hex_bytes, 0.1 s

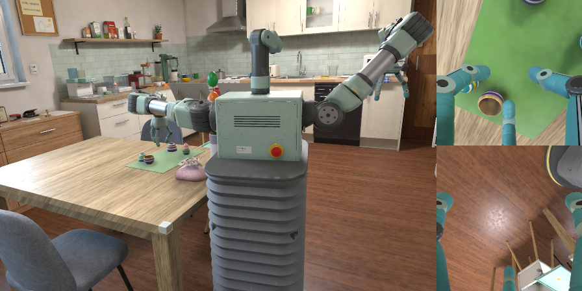R 689 206 1306, 0 100 0, -96 0 28, 142, tips 0 -82 147, 71 41 147, -71 41 147. L -347 455 1648, -9 99 10, 90 4 44, 55, tips 0 35 146, 31 -17 147, -31 -18 146. Base. Camera 552, -2 29 96, 100 5 0

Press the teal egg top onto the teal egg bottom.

8008008008008008000008008008008008008008008008008266EE8557EC7C98019B6800800800800800800800800800800800800
